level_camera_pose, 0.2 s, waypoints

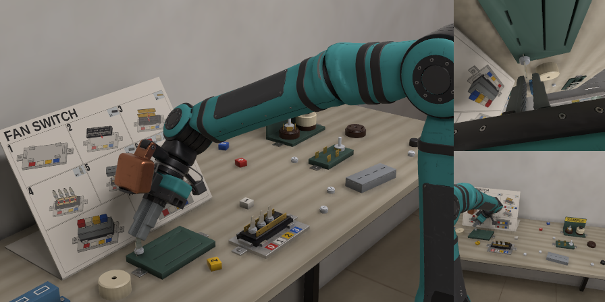R -185 651 1133, -45 73 -52, 76 0 -65, 12. Camera 715, -1 39 92, 100 3 0
R454663533455573448576500435012

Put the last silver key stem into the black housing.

R453666533455573448576501435012
